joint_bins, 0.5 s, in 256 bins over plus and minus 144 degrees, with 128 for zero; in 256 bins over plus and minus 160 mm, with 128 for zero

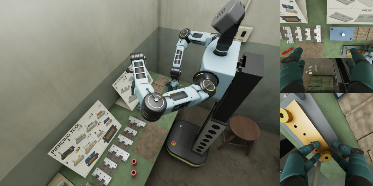R joints 83 30 -126 120 -118 61 -46, 297 -92 68, 0 0 -100, 83 -55 0, 31, tips 19 -24 131, 19 23 131, -19 24 131, -19 -24 131. L joints 112 61 -100 115 -76 94 -37, 424 236 362, 0 0 -100, 0 -100 0, 112, tips 19 66 131, 19 -66 131, -19 -66 131, -19 66 131. Torso joints 791. Base. Camera 84 742 1002, 37 -54 -75, -87 -49 -8

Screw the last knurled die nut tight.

130 126 126 129 128 126 114 70 128 128 128 128 128 128 128 128 128 128 128 128 128 128 128 128 128 128 128 255 128 128 128 128 128 128 128 128 128 128 128 128 128 128 128 128
